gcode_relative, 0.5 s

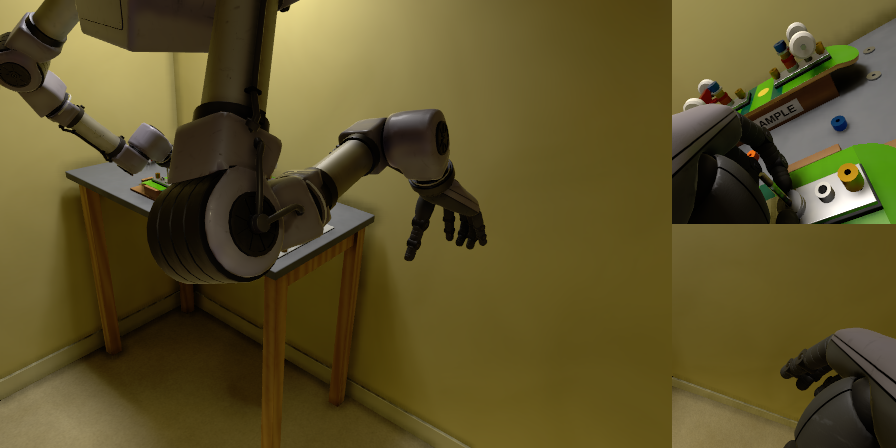R 307 -329 1006, 0 0 -100, 100 0 0, 96, tips 15 -12 123, 26 105 124, 5 106 125, -16 106 122, -40 102 103. L 237 465 830, 17 -2 -99, -88 -45 -15, 7, tips 16 -30 109, 22 -58 110, 5 -45 64, -12 -42 57, -28 -39 52. Base. Camera -270 -727 1348, 60 68 -43, 77 -63 8

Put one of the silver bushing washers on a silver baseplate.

T2 G91 G1 X0.0 Y0.0 Z0.0 A0.0 B0.0 C0.0 S6.6
T2 M100 (thumb) -0.7 4.7 1.4
T2 M100 (index) 0.0 -6.0 3.5
